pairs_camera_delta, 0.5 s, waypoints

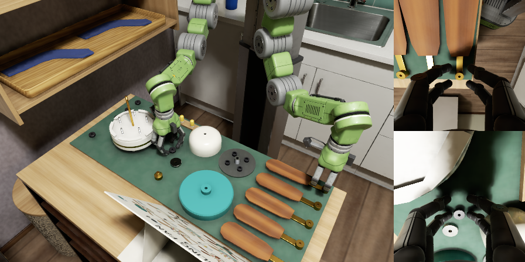R -99 54 1048, 4 72 69, 77 -46 44, 28, tips 18 -23 146, 18 22 146, -18 22 147, -18 -23 147. L 387 149 884, 3 72 69, 58 -57 58, 28, tips 18 22 146, 18 -22 147, -18 -22 147, -18 22 146. Base. Camera 786, -3 -72 -69

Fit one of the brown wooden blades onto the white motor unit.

R: grip=+3 thumb thumb_x=+0 thumb_y=-1 thumb_z=+0 index index_x=+0 index_y=+2 index_z=+0 middle middle_x=+0 middle_y=+1 middle_z=+0 ring ring_x=+0 ring_y=-1 ring_z=+0 | L: position x=+0 y=+7 z=+8 grip=+1 thumb thumb_x=+0 thumb_y=+0 thumb_z=+0 index index_x=+0 index_y=-1 index_z=+0 middle middle_x=+0 middle_y=-1 middle_z=+0 ring ring_x=+0 ring_y=+0 ring_z=+0 | base forward=+0 left=+0 turn_left=+0.0
